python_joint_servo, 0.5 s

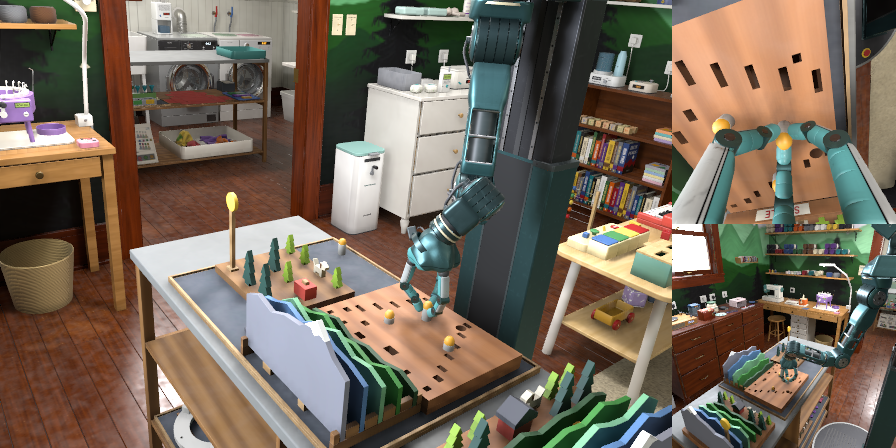R joints -43 13 101 -41 -107 -108, 400 202 69, 0 2 -100, -71 70 1, 13, tips 0 -14 151, 12 7 151, -14 8 151. Torso joints 692. Base. Camera 1149 875 645, -56 -74 -39, -81 58 6
arm.servo_j([-0.743, 0.235, 1.768, -0.721, -1.862, -1.880])
arm.gripper.move(0.013)
arm.move_thumb(0.000, -0.014, 0.151)
arm.move_index(0.012, 0.007, 0.151)
arm.move_middle(-0.014, 0.008, 0.151)
torso.move(0.692)
base.move(0.000, 0.000, 0.000)

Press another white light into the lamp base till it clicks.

arm.servo_j([-0.743, 0.227, 1.729, -0.712, -1.826, -1.847])
arm.gripper.move(0.024)
arm.move_thumb(0.000, 0.013, 0.133)
arm.move_index(-0.023, -0.010, 0.123)
arm.move_middle(0.020, -0.012, 0.122)
